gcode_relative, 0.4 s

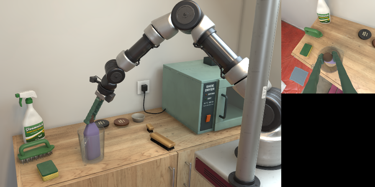R 560 446 201, 38 32 -87, 64 -77 -1, 28. Camera -530 727 719, 85 -41 -34, -43 -90 0

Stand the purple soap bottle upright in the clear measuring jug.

G91 G1 X-0.5 Y0.4 Z-1.5 A0.0 B0.0 C0.0 S0.0
